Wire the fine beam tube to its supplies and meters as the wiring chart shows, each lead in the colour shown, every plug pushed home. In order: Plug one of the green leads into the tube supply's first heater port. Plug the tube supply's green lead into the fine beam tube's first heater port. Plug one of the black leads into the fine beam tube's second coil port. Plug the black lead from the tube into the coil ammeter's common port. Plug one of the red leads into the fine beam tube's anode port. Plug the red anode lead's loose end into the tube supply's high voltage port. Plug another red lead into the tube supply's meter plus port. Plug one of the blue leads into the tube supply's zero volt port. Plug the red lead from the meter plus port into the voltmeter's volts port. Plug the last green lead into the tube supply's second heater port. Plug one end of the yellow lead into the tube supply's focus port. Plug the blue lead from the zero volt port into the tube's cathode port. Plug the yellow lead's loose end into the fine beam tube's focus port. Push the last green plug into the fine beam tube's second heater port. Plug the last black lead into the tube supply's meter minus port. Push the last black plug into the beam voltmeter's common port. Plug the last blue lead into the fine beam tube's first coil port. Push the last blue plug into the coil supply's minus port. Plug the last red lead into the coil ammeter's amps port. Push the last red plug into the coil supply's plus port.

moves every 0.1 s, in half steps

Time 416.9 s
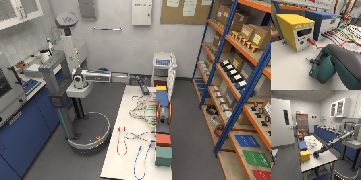C536 R542792627543588518532503405000t519534603i519558603m506536586r492532579l482532570e485745640

Rt498501500i500498500r500499499
Rt499506498i501494498m500499497r500499496l501500497
Rt500510495i502490495m500498496l501499496
Rt500511495m500498496r500499496l502499496
Rt499511495i501490495m501498496r500499496l501499496
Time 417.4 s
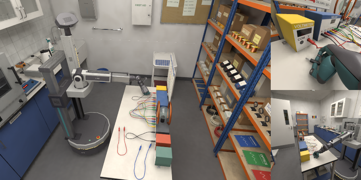C536 R542793626543588518532503405000t520536603i522557603m506535583r492531575l483531566e485745640

Rm501498496r500499496l501499496
R504512500m501499496r500499496l501499496
Ri501489494m500499496r500499496l501500496
Rm500499496r500499496l501500496
Rm500499496r500499496
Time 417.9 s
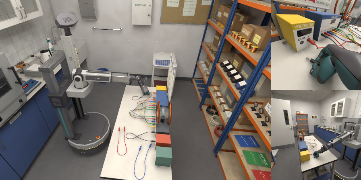C536 R542793626543588518532503405000t520537603i519557602m507533576r492529569l484530560e485745639

R502502499i502490495m500499496r500499496l500500497
R502492499500504500500m500499496r500499496
R504480500499516498500
R504472500499530498500t499507496i501492496m500500497r500500497l500501499
R505470497497542499500t499506497i501493497
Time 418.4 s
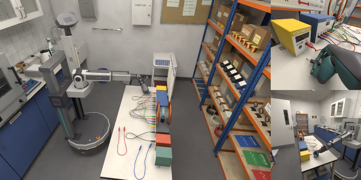C536 R543788626546588510516503401000t518537604i519558604m507532571r492528565l483531557e487742643

R507470496496548500500t500507496i502492495m500501498
R506476498496540500500i502491494r500501498
R504484500498528501500t501509495i502490494
Rt500508495i501491495
R502498499500504500500t500505497i501494497
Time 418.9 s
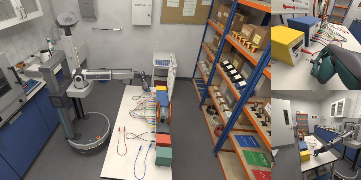C536 R544783626547588496490500400000t518536604i519558604m507532570r492529564l483531556e496738651

R501500497t500504497i501495497
Rm500500501l501500501
Ri501494497l501500502
hold
hold
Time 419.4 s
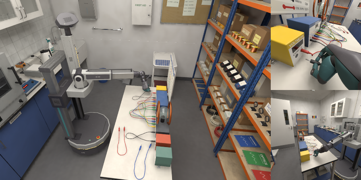C536 R544783625547588495490500401000t518536604i519558604m507532571r492529564l483531557e496738651

R511500498499502503500
R519502497499504503500
R526502495500504504500
R524502494500504504500
R523500495501504502500
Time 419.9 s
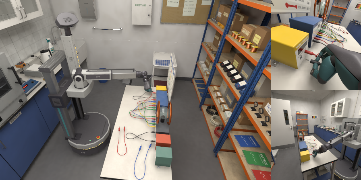C536 R548784625544590494487500401000t518536604i519558604m507532571r492529564l483531557e503738651

R518500495501504502500
R511500498
hold
hold
hold
hold
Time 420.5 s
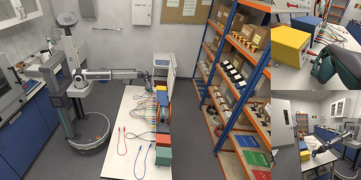C536 R551784625543590494485500401000t518536604i519558604m507532571r492529564l483531557e506738651

R508500497
R514500496
R514500496
R512500497
hold
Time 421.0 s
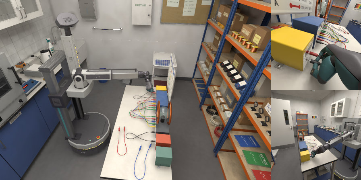C536 R554784624543590494485500401000t518536604i519558604m507532571r492529564l483531557e509738651

hold
hold
R503500498t501507496i502491494m500500502r499500500l500500502
R505500497t501511494i503487492r499500499
R509500496i503487491m500500501l500500501
R515500497t502514491i503485490m500500499
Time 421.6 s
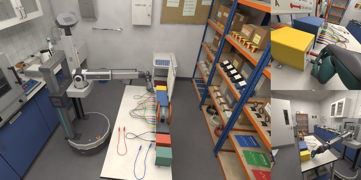C536 R555784624543590493485500401000t517536604i519557604m507532572r492529565l483531558e510738651

R519502497t503517489i504484488m500500498r500500498l501500500
R521502496t503520487i504482487
R521502496t504522485i504481485
R521504496t506524483i505480484
R519506497t508524482i505480484
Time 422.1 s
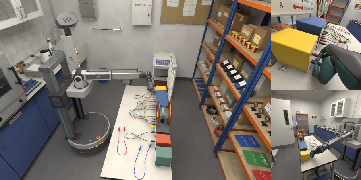C536 R558784624544590493485500401000t515537604i520556602m507532570r492529565l483531557e513738651

Rt508525481
hold
hold
R503504498t504513492i502489493r500500499
R496504498t500499500i500499500r500500501
R496506498i499501500r499500500
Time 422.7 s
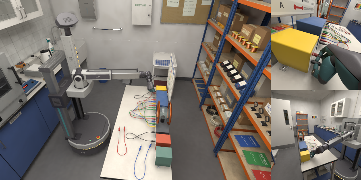C536 R558784624544590493485500401000t516537604i520557602m507532570r492529565l483531557e513738651

R496502498t499499499i500501500r500500499
R494490499t499499499i500501500r500500499
R487476499500500500500t499499499
R474466500501500497500t500495500i499504501m500500501r500500501l500500501
R465464501500500496500t501492501i498508502m500501508r500500503l499501504
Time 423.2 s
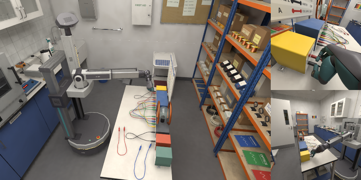C536 R555780624544590494485500401000t514534604i519559603m507532570r492529565l483531557e509734651

R468470502500500496500t502494501i498508502m499502509l500500508
R479482501500500496500t502497500m499503509r499502508l500501510
R490494499m499502506l500500506
Rt501500499m500502505r499502506l500501504
Rl500501502
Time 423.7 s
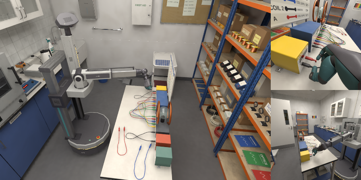C536 R550775624547588493485500401008t517528604i518567605m506535581r492530574l482532566e503731651

R502500499m500501503r500501503l500501502
Rm500501503l500501502
Rl500500502 B500495500
Rl500500503 B500487500
Rm500500502 B499477500
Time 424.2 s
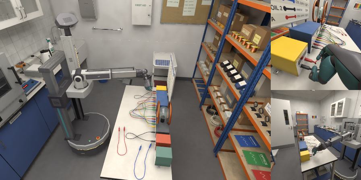C536 R549775621547588493485500401009t517528604i518567605m507536586r492532578l482532570e503731648

Rl500500501 B498468500
B498460500
B499453500
B499446501
B498440501
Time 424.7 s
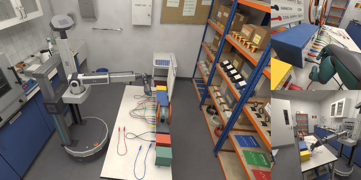C536 R547775596547588493486500401009t517528604i518567605m507536587r492532578l482532570e501731625

B497436500
B497434500
B498433500
R500500500 B498433500
B497433501
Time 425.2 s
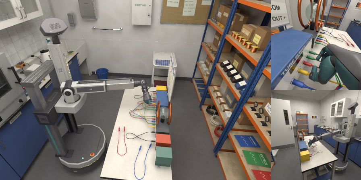C536 R544775559547588493486500401009t517528604i518567605m507536587r492532578l482532570e497731589

B497436501
B498441500
B498447500
B498453500
B499460500
